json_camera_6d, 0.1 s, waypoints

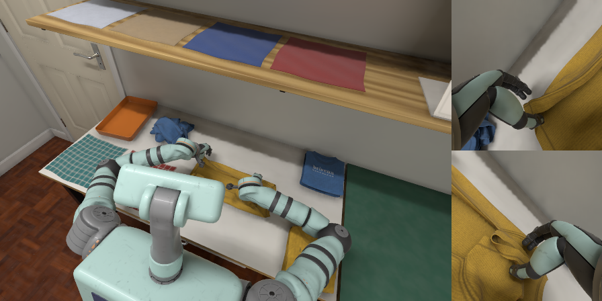R 116 155 960, 1 58 82, 46 -73 51, 40, tips 13 13 105, 18 65 105, 3 66 105. L -95 34 1061, 2 58 81, -51 70 -49, 40, tips 13 -13 105, 18 -66 105, 4 -66 105. Base. Camera 1641, 5 -67 -74
{"right": {"position": [0.116, 0.155, 0.960], "rotation": [-0.887, -0.371, 0.276, 0.462, -0.727, 0.507], "gripper": 0.040, "thumb": [0.013, 0.013, 0.105], "index": [0.018, 0.065, 0.105], "middle": [0.003, 0.066, 0.105]}, "left": {"position": [-0.095, 0.034, 1.061], "rotation": [0.860, 0.407, -0.308, -0.511, 0.704, -0.493], "gripper": 0.040, "thumb": [0.013, -0.013, 0.105], "index": [0.018, -0.066, 0.105], "middle": [0.004, -0.066, 0.105]}, "base": [0.000, 0.000, 0.000]}

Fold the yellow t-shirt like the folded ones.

{"right": {"position": [0.116, 0.155, 0.960], "rotation": [-0.899, -0.350, 0.264, 0.439, -0.715, 0.544], "gripper": 0.040, "thumb": [0.013, 0.013, 0.105], "index": [0.017, 0.065, 0.105], "middle": [0.003, 0.066, 0.105]}, "left": {"position": [-0.095, 0.034, 1.061], "rotation": [0.855, 0.414, -0.313, -0.519, 0.674, -0.526], "gripper": 0.041, "thumb": [0.013, -0.012, 0.105], "index": [0.018, -0.066, 0.105], "middle": [0.003, -0.066, 0.105]}, "base": [0.000, 0.000, 0.000]}
